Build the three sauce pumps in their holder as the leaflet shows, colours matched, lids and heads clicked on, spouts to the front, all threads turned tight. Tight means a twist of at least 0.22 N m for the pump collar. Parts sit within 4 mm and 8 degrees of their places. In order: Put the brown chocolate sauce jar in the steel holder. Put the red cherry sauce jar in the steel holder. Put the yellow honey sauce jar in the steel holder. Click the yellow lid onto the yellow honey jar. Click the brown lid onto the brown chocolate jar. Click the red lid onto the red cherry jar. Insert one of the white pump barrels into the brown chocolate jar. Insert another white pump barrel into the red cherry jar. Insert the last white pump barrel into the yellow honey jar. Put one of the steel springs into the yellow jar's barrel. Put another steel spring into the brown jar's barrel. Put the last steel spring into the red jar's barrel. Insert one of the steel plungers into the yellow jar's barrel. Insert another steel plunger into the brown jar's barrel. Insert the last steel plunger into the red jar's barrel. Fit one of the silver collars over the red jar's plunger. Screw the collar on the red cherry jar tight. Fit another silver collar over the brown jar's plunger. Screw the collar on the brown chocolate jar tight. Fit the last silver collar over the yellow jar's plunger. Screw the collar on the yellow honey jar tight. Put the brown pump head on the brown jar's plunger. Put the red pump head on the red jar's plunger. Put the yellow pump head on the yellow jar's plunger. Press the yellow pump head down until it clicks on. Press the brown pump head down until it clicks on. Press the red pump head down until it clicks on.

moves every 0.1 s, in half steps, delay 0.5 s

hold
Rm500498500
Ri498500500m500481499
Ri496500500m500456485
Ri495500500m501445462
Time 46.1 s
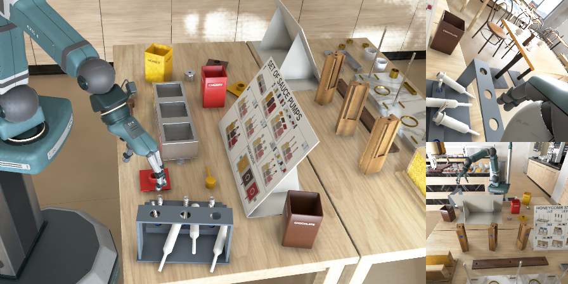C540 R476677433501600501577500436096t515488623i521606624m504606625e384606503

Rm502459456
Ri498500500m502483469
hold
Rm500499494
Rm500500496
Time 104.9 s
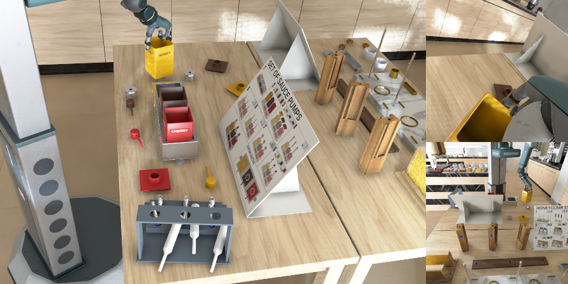C540 R467691618491599512580500560052t516501625i515592626m506545563e460555602

R534492388497534500500
R532502392499534498500
R524518414499526498500
R518528443497518500500
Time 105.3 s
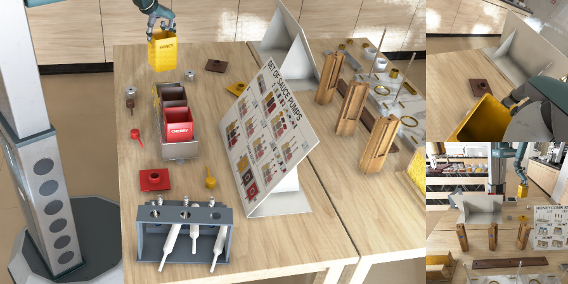C540 R472677602494599512588500547052t516501625i515592626m506545563e464540592

R510522471
hold
hold
hold
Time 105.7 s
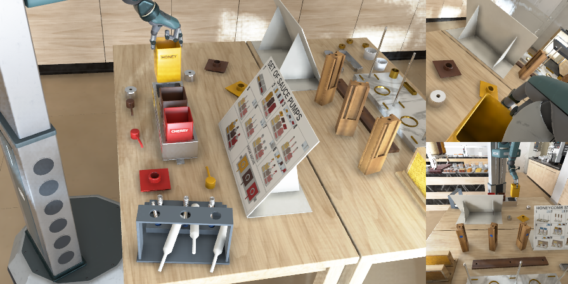C540 R478676581497599513597500525052t515501625i515592626m506545563e475539575

hold
hold
R500504503500498500500
R496512508499494498500m500500499
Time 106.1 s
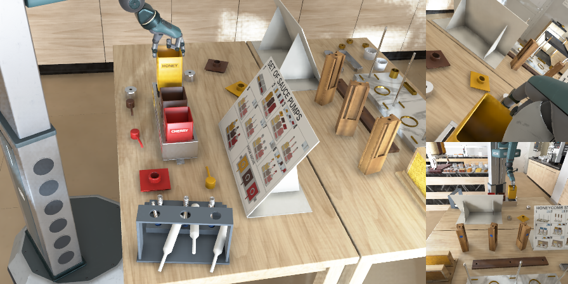C540 R479679575498599512598500520052t515501625i515592626m506545563e479544570

R496520511496492498500t501533497
R498524510497492500500
R500524506
R498526501
R500532497
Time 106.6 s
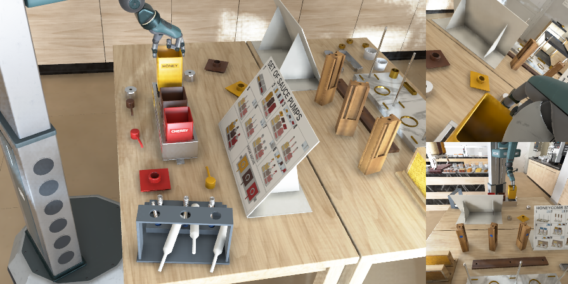C540 R479680575498599512598500521052t515501625i515592626m506545563e479544570

R500544497
R502552499
R502556499500500500500
R500548497
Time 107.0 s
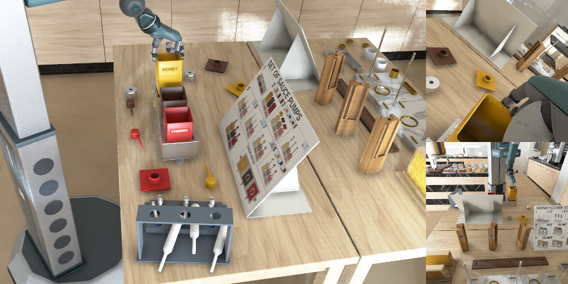C540 R479684577497599510597500525052t515502625i515592626m506545562e480549572

R500536497
R499522498
hold
hold
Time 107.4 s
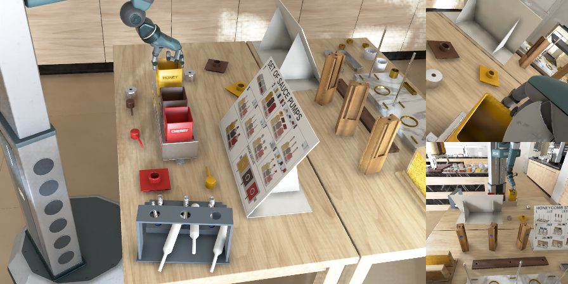C540 R479693577498599510597500525052t515502625i515592626m506545562e482558572

R500500500
hold
Rt501517500i501485501
Rt501500500i500500501
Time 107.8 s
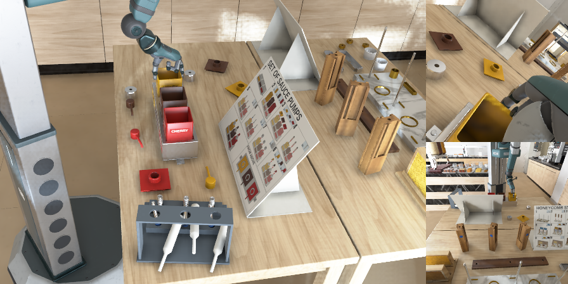C540 R479701577498599510597500525052t515502625i515593626m506545562e483567572

R500498500t500498500i500502500
Rt500496500i500503500
Ri500501500
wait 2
R500478500
R501454502
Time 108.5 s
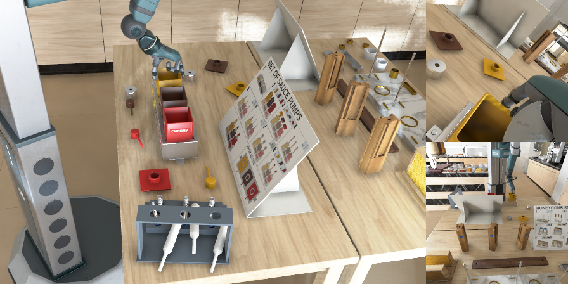C540 R479701577498599510597500525056t515499625i515596626m506545562e483567572

R512442505499498498500t500498500m500500501
R527446514495492497500t500505500i500497500m500499512
R556464526490484495500t500511499i500491499
R579484538486478493500i500491499
R590502545485474492500t500510499i500492499
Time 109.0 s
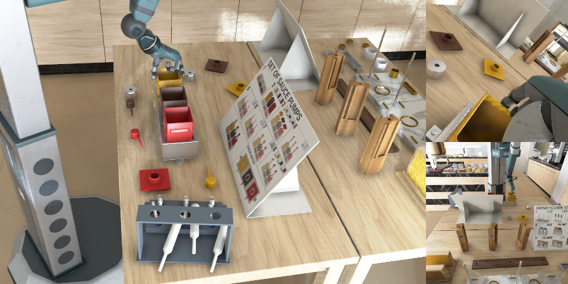C540 R479700577498599510597500525059t515497625i515598626m506545562e482565572

R591512546484474490500t500505500
R591520546485474489500t500505500i500495500
R591526543485476489500t500500501i500499500
R589530543485476489500t500508500i500491500m500500499
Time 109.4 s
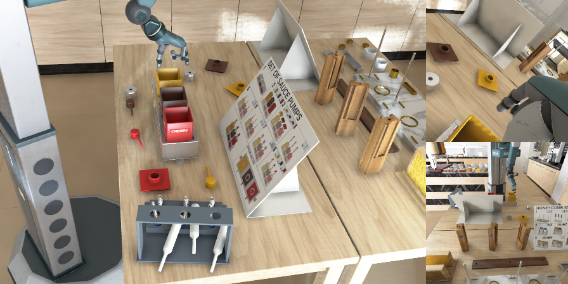C540 R485689579499600507595498530051t515502625i515593626m506544572e481553572

R589532543485476489500t500502500i500497500m500499500
R586534543485476489500t501511499i501488499m500499499
R584538541485478489500t500498500i500501500m500500501
R583544540487478490500i500503500
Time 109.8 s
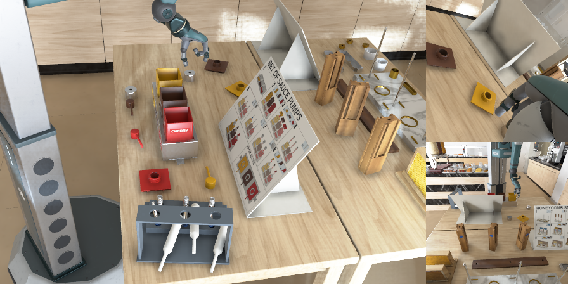C540 R504692588506600496588497548038t515511624i515584625m506544574e480552574

R580550540487480490500
R572558536488482492500
R560562531489484491500
R539558522494488492500
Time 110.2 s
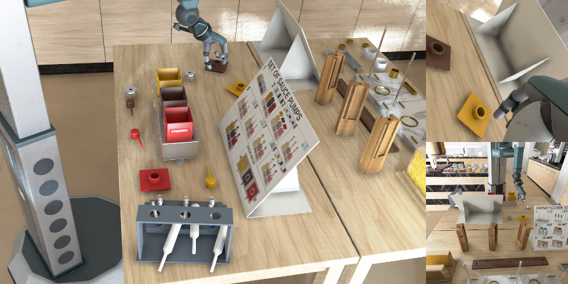C540 R523698596515598487578497562029t515517624i515577625m506543574e481560576

R520548512
R507528505
hold
R498502501
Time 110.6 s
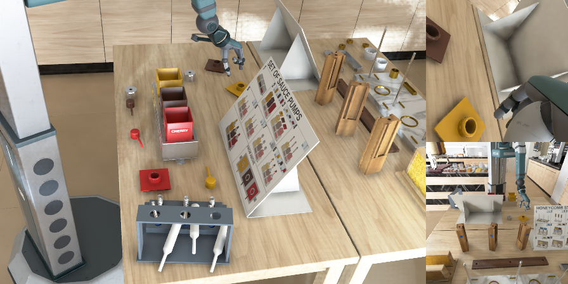C540 R540709604523595480568500573033t515514624i515580625m506544575e481576577

hold
R500504500
R502518499
R502534499499498498500
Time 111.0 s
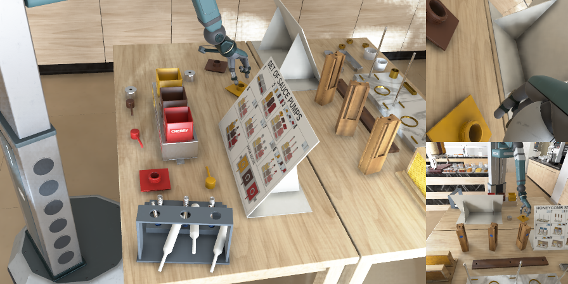C540 R546718607526594478564500577033t515514624i515580625m506544575e479590576

R499538498
R500532500500500500500
R500518500
hold
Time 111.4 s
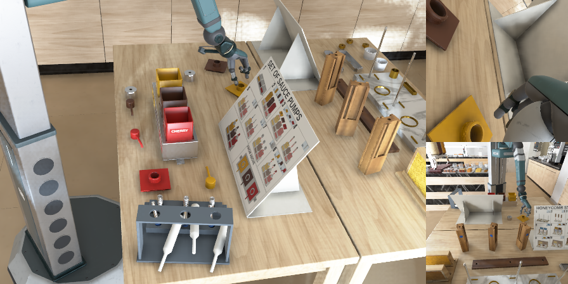C540 R546719607527594478564500577033t515514624i515580625m506544575e479590576

hold
Rt500513500i500488500
hold
R500502500t500512500i500488500
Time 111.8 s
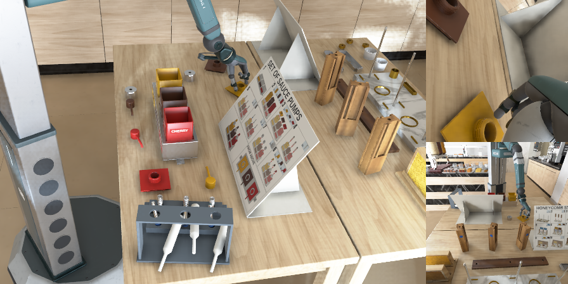C540 R546725607527594478564500577033t515514624i515580625m506544575e476598575

Rt501502500i500498500m500500499
Rt501505499i501495499m500500497
Rt501508498i501493498
R500502500501504502500t501509498i501492498m500500497
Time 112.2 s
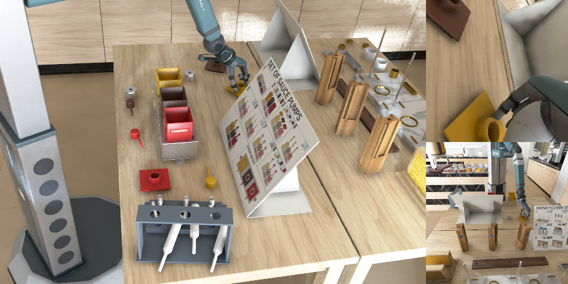C540 R546726607527594478564500577025t514519624i515574625m506544575e476599575

R500502500505510506500i501492498m500500497
R503502500509516511500t501510498i501490498m500500497
R504502499512522514500t502509498i501491498m500500497
R503502497514524514500t503510498i501491498m500500497
R502502496516526513500m500500497
R503502495516526513500m500500497
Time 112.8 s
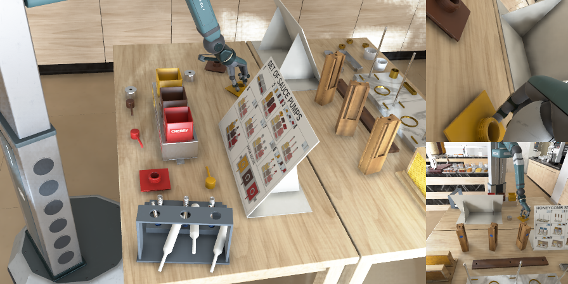C540 R546726607527594478564500576017t514524624i515569625m506544572e476599575

R503502495515526511500m500500497
R503502495515526511500
R502502496516526510500m500501498
R502502496518528509500
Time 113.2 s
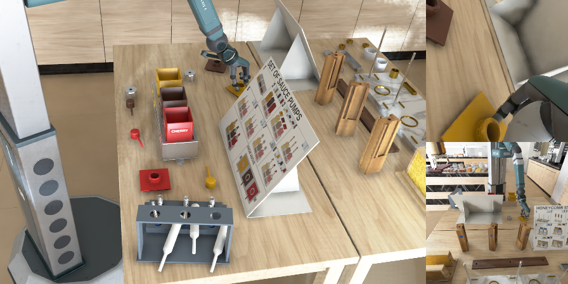C540 R546726607516597483574500567016t514524624i515568625m507544568e476600574

R502502496518528509500
R502502496516526507500
R502502496518526506500
R500502497517524504500
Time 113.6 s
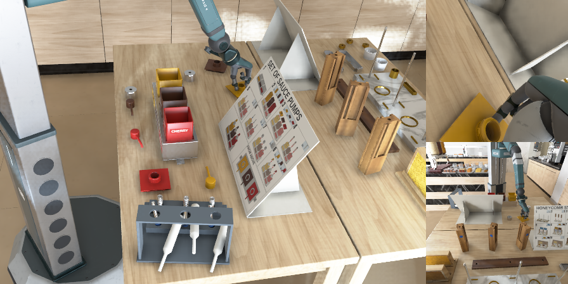C540 R546726607505599492585500552016t514525624i515568625m507544564e477600573

R500502497514520504500
R500502497508514504500t501505499i500495499
R500502497t500499500i500499500
Rt500498500i500502500
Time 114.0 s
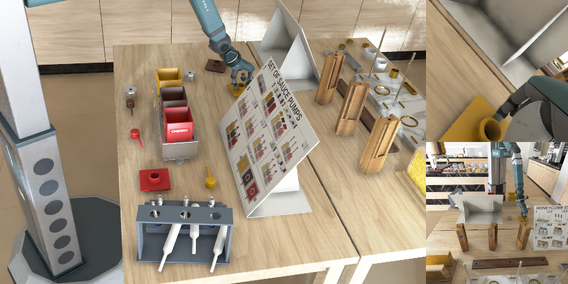C540 R546726606499600505594500533017t514525624i515568625m507545563e477600572

Rt500498500i500502500
hold
hold
Rt501499500i500496500m500499511
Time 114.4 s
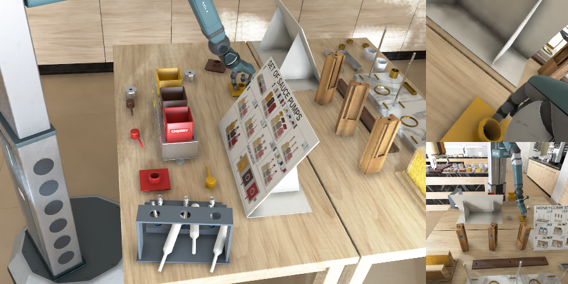C540 R546726606497599513598500522017t514525624i515568625m507545563e478600571

hold
hold
Rt500504500i500498500
Rt501508499i501495499m500500498
Rt501511498i501492498m500500497
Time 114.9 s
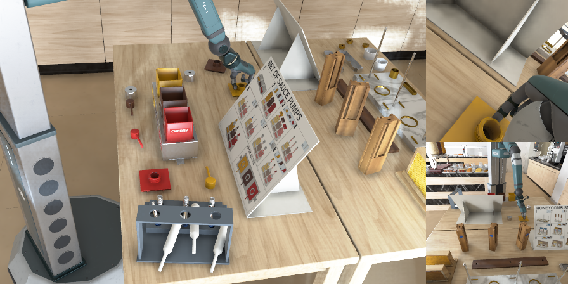C540 R546726606497599514598500521019t514523624i515570625m507545563e478600571

Ri501491498m500500497
Rt500511498i501490498m500500497
Rm500500497
Rm500500497
Rm500500497
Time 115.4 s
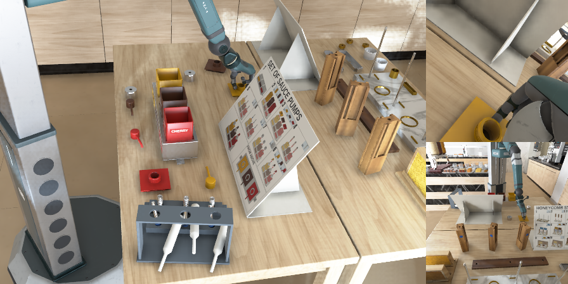C540 R546726606497599514598500521018t515524624i515569625m507544573e478600571

R500494500
R500480500m500500497
R493460498
R479438491
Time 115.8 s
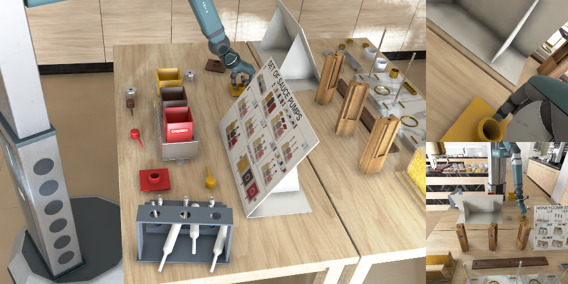C540 R546726606497599514598500521016t515525624i515568625m507544569e478600571

R462428483m500501498
R443426475500500500500
R429432468
R421436465
